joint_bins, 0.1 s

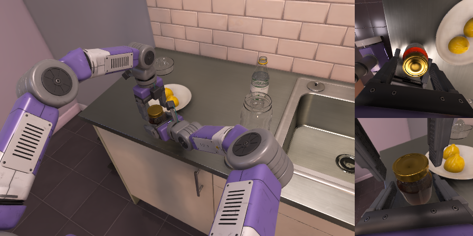R joints 8 86 34 74 104 12 -1, 610 181 951, 46 80 -38, 87 -50 0, 86. L joints 5 61 10 55 -32 67 -99, 611 183 1010, 0 0 -100, 92 -38 0, 77. Torso joints 332. Camera 59 -196 1594, 64 34 -69, 36 -93 -12

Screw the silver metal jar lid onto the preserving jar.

130 123 125 136 137 132 121 255 127 125 128 129 129 131 128 209 128
